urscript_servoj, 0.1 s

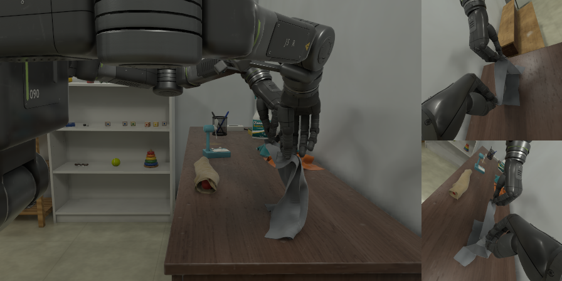R joints 94 25 -91 75 109 -57 -31, 556 -21 965, 0 0 -100, 26 97 0, 0, tips 16 39 124, 22 54 126, 4 53 125, -12 48 121, -27 50 109. L joints 79 40 -68 89 84 -66 -13, 557 128 966, 4 2 -100, -53 85 0, 0, tips 9 -42 124, 18 -48 125, 3 -49 126, -12 -47 122, -28 -49 109. Torso joints 278. Base. Camera 377 -670 1108, 4 98 -18, 100 -4 1
servoj([1.6466, 0.4362, -1.5933, 1.3020, 1.9093, -0.9924, -0.5392]) # right
rq_move(255) # right
set_thumb([0.016, 0.039, 0.124]) # right
set_index([0.022, 0.054, 0.126]) # right
set_middle([0.004, 0.053, 0.125]) # right
set_ring([-0.012, 0.048, 0.121]) # right
set_little([-0.027, 0.050, 0.109]) # right
servoj([1.3743, 0.6932, -1.1785, 1.5558, 1.4612, -1.1490, -0.2318]) # left
rq_move(255) # left
set_thumb([0.009, -0.042, 0.124]) # left
set_index([0.018, -0.048, 0.125]) # left
set_middle([0.003, -0.049, 0.126]) # left
set_ring([-0.012, -0.047, 0.122]) # left
set_little([-0.028, -0.049, 0.109]) # left
set_torso([0.278])
set_base([0.000, 0.000, 0.0000])

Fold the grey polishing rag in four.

servoj([1.6160, 0.3921, -1.5898, 1.2183, 1.9021, -0.9843, -0.5811]) # right
set_thumb([0.017, 0.058, 0.117]) # right
set_index([0.020, 0.042, 0.121]) # right
set_middle([0.005, 0.049, 0.123]) # right
set_little([-0.028, 0.050, 0.109]) # right
servoj([1.3544, 0.6680, -1.1800, 1.4805, 1.4619, -1.1259, -0.2927]) # left
set_thumb([0.017, -0.062, 0.116]) # left
set_index([0.019, -0.036, 0.120]) # left
set_middle([0.004, -0.041, 0.123]) # left
set_ring([-0.012, -0.048, 0.122]) # left
set_little([-0.028, -0.050, 0.109]) # left
set_base([0.000, 0.000, -0.0001])
